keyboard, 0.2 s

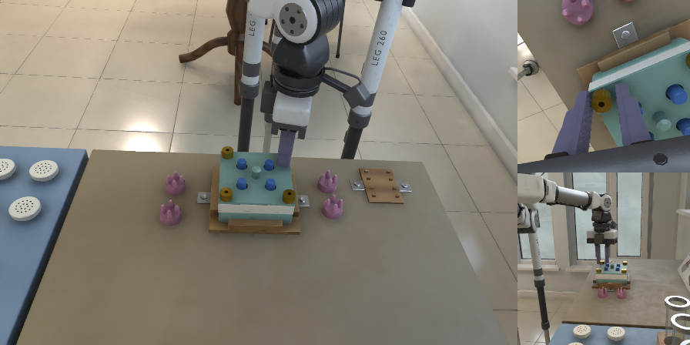R 76 420 488, 0 100 0, -16 0 -99, 24. Base. Camera 489, 6 69 72, 100 -8 0

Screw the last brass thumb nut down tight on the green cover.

> q6
